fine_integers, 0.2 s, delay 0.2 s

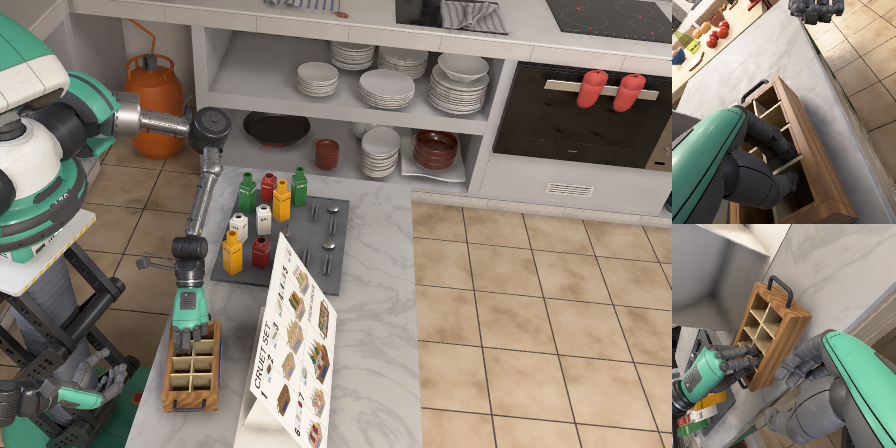R 323 -194 139, -2 100 -7, 68 -4 -74, 30, tips 15 24 125, 21 70 125, 4 69 125, -12 70 122, -28 72 109. L 394 -38 51, 3 -7 -100, -42 90 -8, 2, tips 15 -37 124, 25 -54 125, 6 -55 125, -10 -43 56, -22 -41 51. Base. Camera 917 -818 1232, -19 73 -66, 94 32 9
32262,-19406,13917,-15539,-6207,-5495,3019,1474,2418,12453,2096,6950,12547,408,6925,12535,-1244,6984,12173,-2763,7204,10904,39447,-3755,5125,-6770,30491,-1211,217,1496,-3716,12416,2457,-5410,12529,650,-5457,12513,-975,-4311,5620,-2177,-4133,5117,0,0,0

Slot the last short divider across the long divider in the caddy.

32255,-19412,13918,-15539,-6207,-5495,3026,1509,2375,12450,2094,6954,12545,408,6920,12538,-1245,6979,12176,-2751,7136,10894,39450,-3750,5151,-6772,30492,-1210,980,1494,-3455,12415,2460,-5940,12523,657,-5935,12511,-980,-4322,5764,-2109,-4033,5219,-3,1,4
